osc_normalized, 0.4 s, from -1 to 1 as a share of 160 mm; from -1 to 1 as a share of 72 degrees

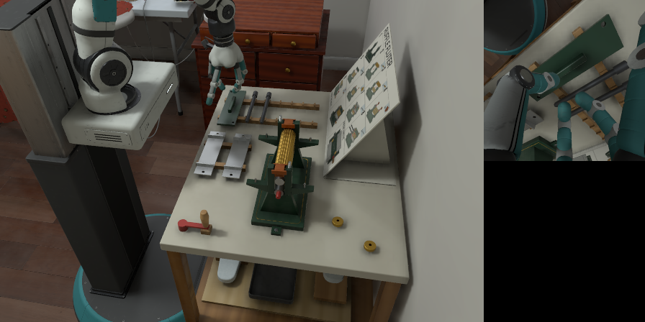R 310 272 99, 5 -1 -100, 100 -1 5, 30, tips 0 -23 146, 111 -36 131, 13 18 146, -13 18 147, -112 -36 130. Base. Camera 614 -864 835, -18 72 -67, 98 20 -5

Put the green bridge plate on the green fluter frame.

[-0.007, 0.016, -0.004, 0.003, 0.001, 0.004, 0.62, 0.000, 0.000, 0.000, 0.000, 0.000, 0.000, 0.000, 0.000, 0.000, 0.000, 0.000, 0.000, 0.000, 0.000, 0.000, 0.000, 0.000, 0.000]
